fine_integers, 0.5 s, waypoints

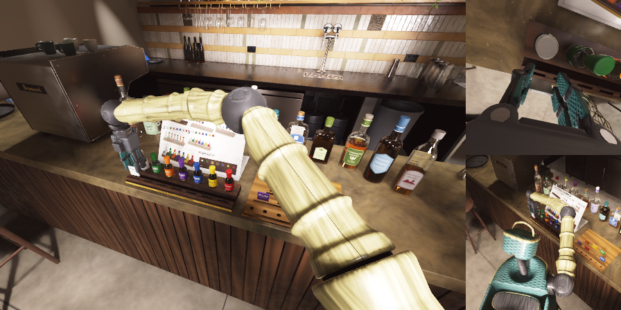R 867 193 95, -2 0 -100, -57 -82 1, 43. Base. Head -16 36. Camera 135 -23 618, 78 -22 -59, -27 -96 0
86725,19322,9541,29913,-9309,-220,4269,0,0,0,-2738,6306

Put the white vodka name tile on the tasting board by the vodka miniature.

87819,20261,7741,29887,-9431,-62,3251,21,10,4,-2733,6306
